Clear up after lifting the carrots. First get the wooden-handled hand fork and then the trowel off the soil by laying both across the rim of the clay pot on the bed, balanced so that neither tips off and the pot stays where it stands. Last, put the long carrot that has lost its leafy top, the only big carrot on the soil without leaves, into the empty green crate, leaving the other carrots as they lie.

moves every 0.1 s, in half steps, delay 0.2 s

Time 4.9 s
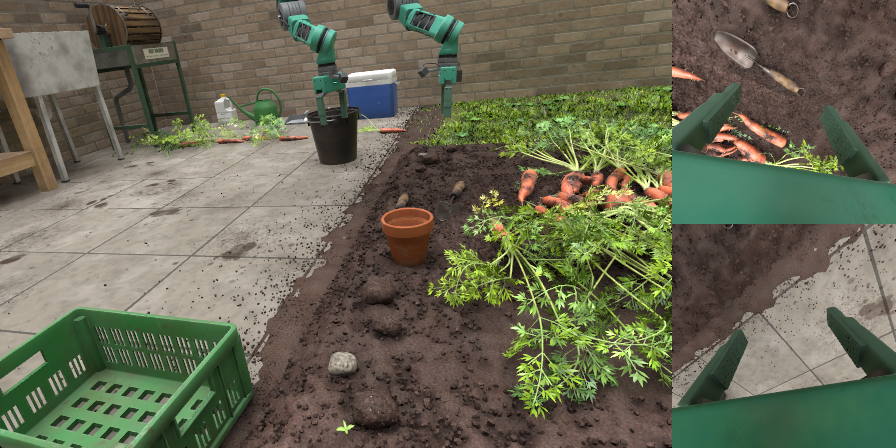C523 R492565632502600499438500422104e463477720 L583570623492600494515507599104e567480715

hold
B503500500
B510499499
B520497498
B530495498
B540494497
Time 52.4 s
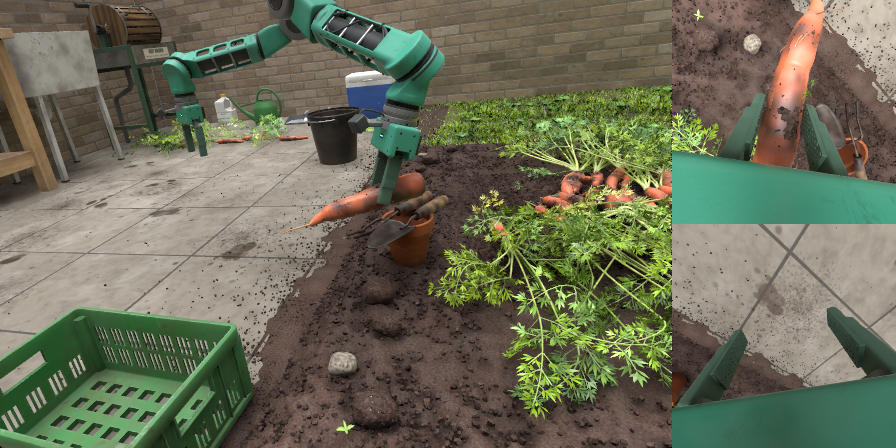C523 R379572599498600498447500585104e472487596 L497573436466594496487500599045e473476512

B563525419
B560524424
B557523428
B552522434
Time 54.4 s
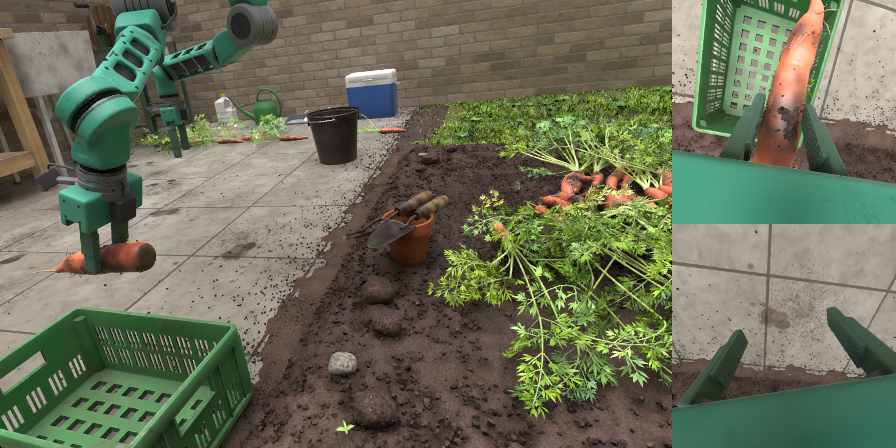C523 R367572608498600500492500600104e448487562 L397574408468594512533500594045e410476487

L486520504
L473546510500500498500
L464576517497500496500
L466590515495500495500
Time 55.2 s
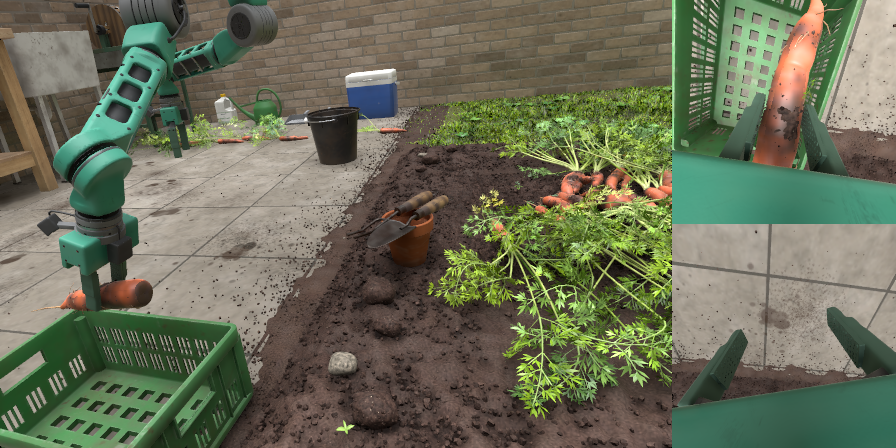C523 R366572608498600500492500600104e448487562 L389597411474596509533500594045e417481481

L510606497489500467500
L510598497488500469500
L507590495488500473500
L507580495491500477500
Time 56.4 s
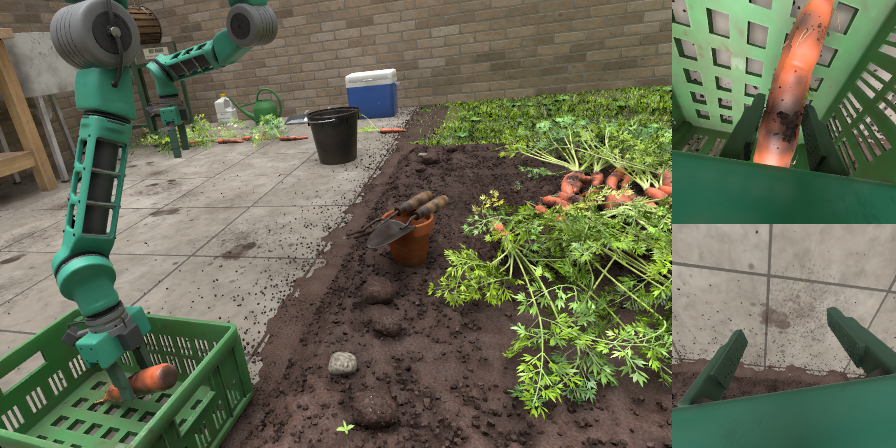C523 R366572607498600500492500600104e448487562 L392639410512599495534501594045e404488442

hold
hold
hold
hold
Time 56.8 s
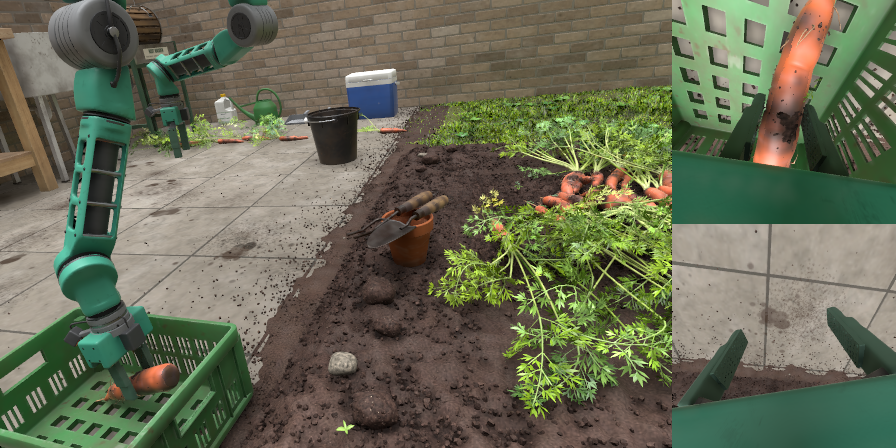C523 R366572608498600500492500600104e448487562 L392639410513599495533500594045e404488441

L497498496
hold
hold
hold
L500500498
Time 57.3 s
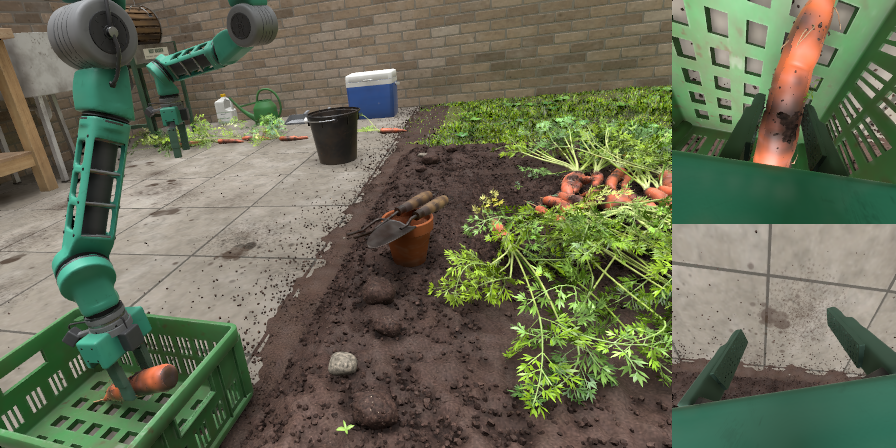C523 R366572608498600500492500600104e448487562 L392639410513599495533500594045e404488441

hold
L500500500500500500523
hold
L500500500
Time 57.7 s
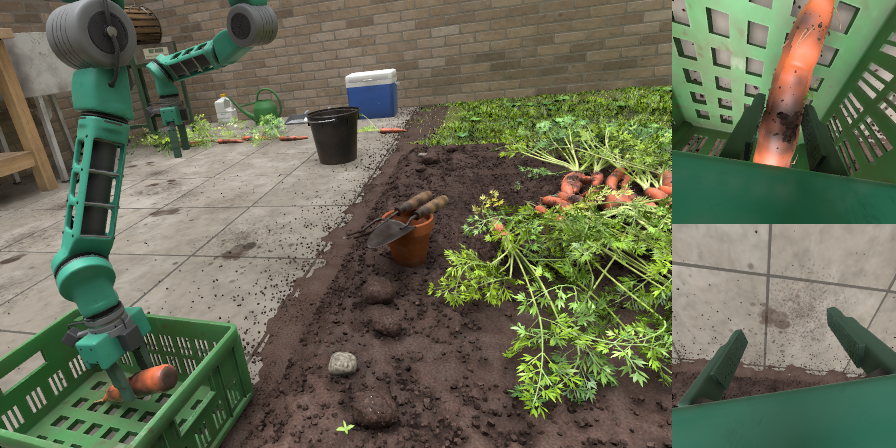C523 R366572608498600500492500600104e448487562 L392639410513599495533500594045e403488441

hold
hold
hold
hold
hold
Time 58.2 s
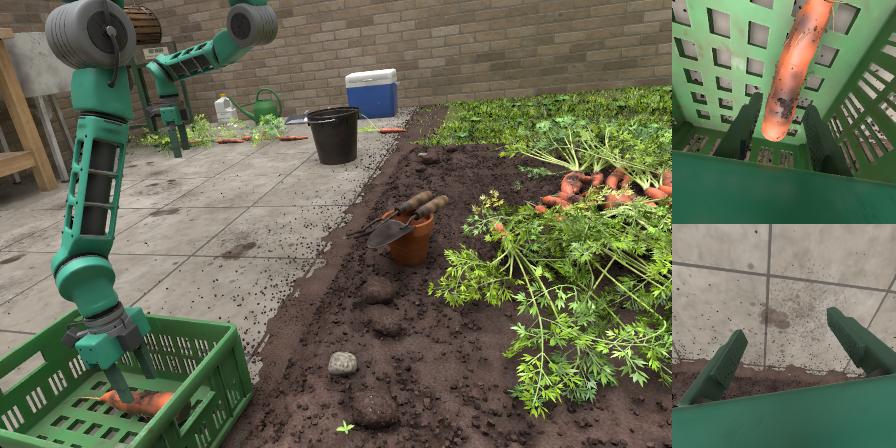C523 R366572607498600500492500600104e448487562 L392639409513599495534501594059e403488441

L500494500
L498476500503500504500
L498460500503500508500e560508584
L501450506503500510500
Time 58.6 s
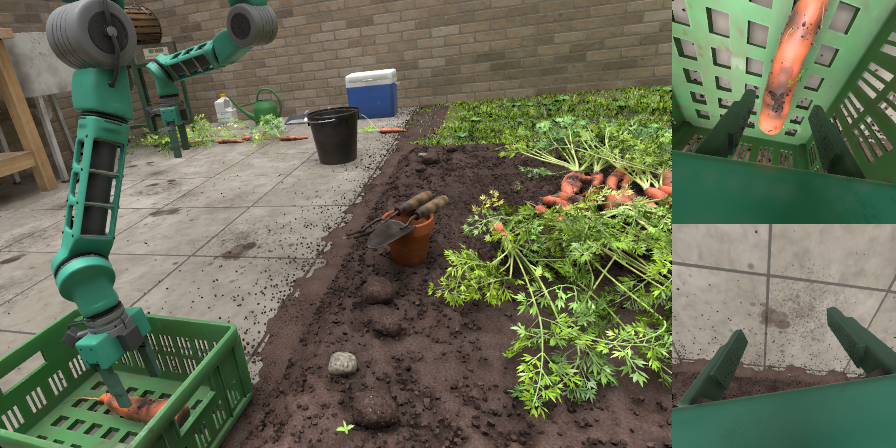C523 R366572607498600500492500600104e448487562 L392638409512599495533500594068e406489445

L499430506506500515500
L492406503507500521500
L488386500510500527500
L488380502510500531500
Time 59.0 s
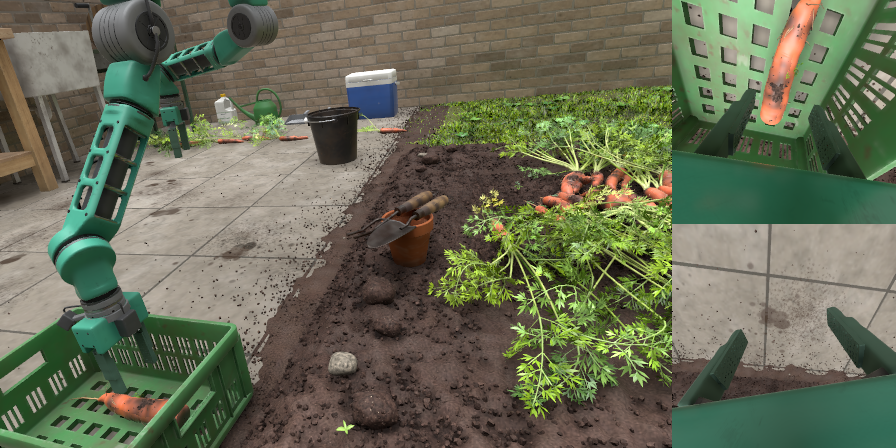C523 R366572608498600500492500600104e448487562 L391627410504600499533500594068e418487463

L486378502511500535500
L486382504511500535500
L488402502510500529500
L492430501509500521500
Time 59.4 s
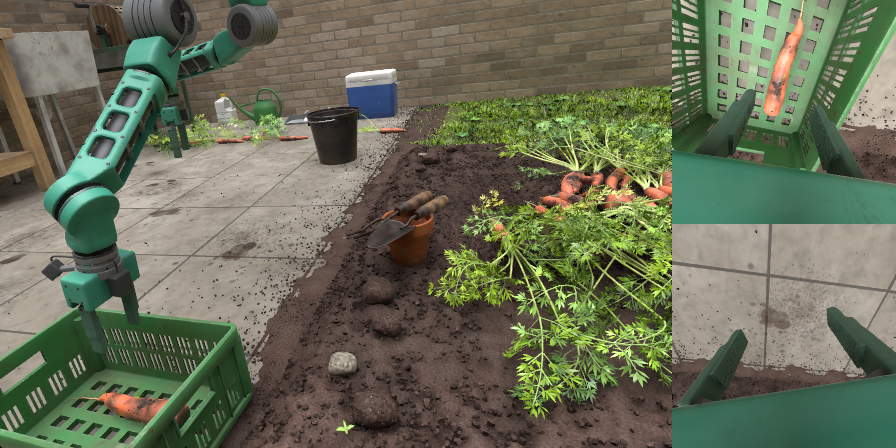C523 R366572608498600500492500600104e448487562 L389604411483598505533501594068e419481480

L496462501506500511500
hold
hold
hold
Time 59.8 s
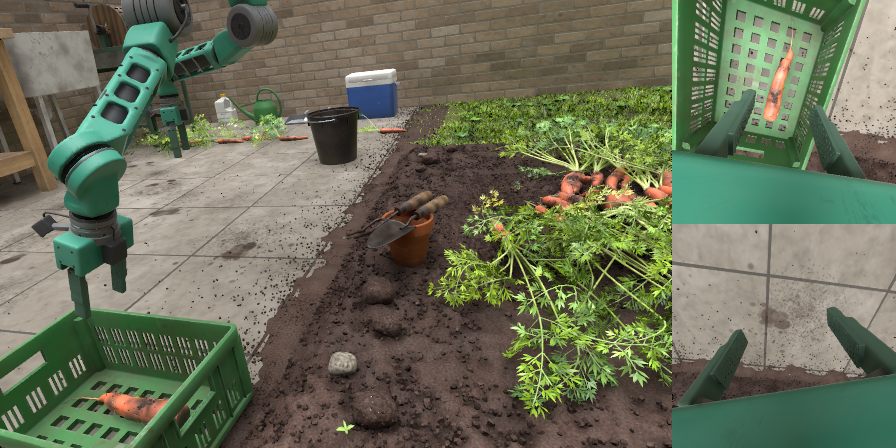C523 R366572607498600500492500600104e448487562 L388591411471595510533500594068e417479484

hold
hold
L502500502
hold
hold
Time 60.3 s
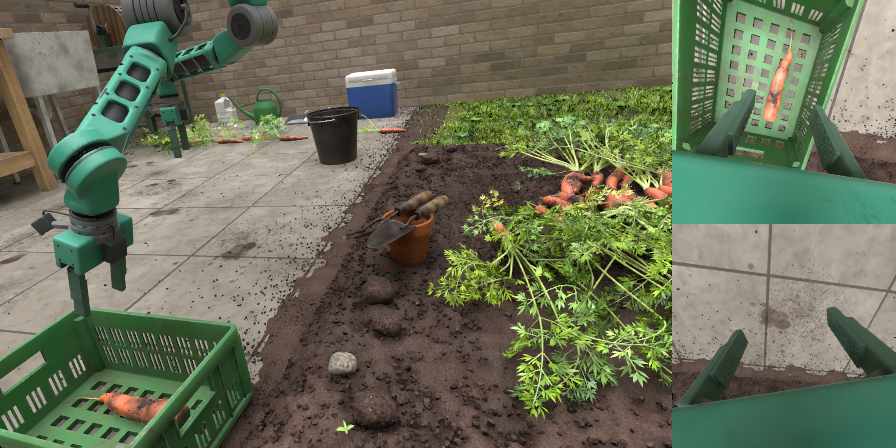C523 R366572607498600500492500600104e448487562 L388591411471595510533500594068e417479483

hold
hold
hold
hold
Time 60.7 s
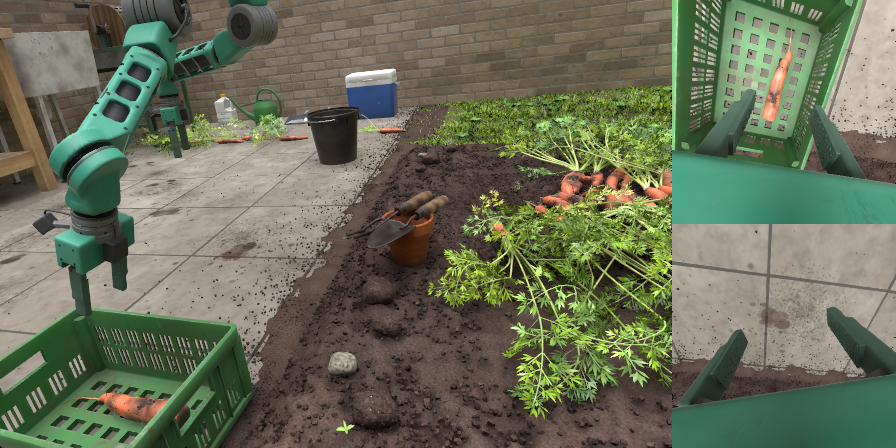C523 R366572608498600500492500600104e448487562 L388591411471595510533500594068e417479484

hold
hold
hold
hold
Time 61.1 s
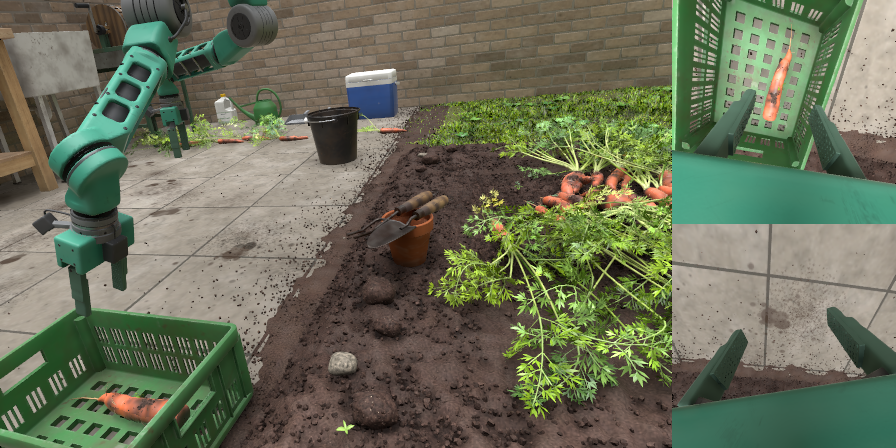C523 R366572608498600500492500600104e448487562 L388591411471595510533500594068e417479484

hold
hold
hold
hold
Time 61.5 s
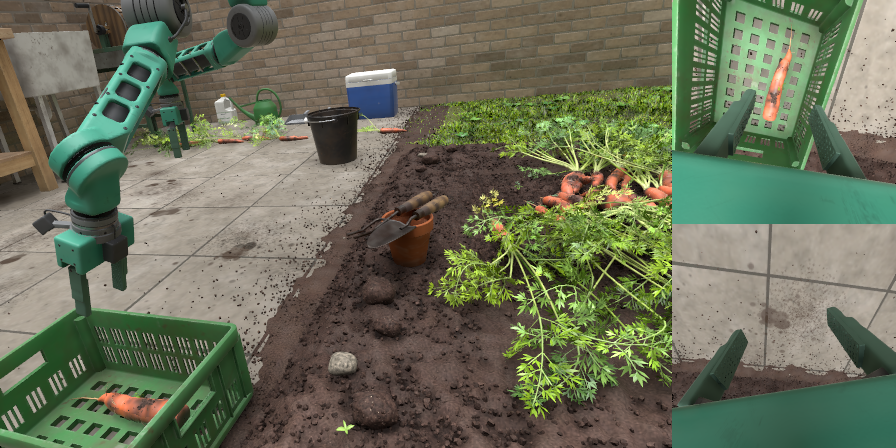C523 R366572608498600500492500600104e448487562 L388591411471595510533500594068e417479484

done
